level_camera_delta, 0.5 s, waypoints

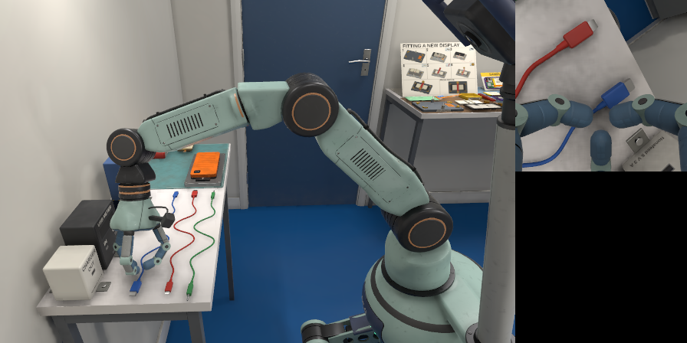R -251 492 505, -1 92 -38, -87 -19 -46, 17, tips 0 -16 133, 14 8 132, -14 8 132. Base. Camera 516, -1 47 88, 100 2 0

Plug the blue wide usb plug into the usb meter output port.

R500506498500500500501t500500500i500500500m500500500 B500500500
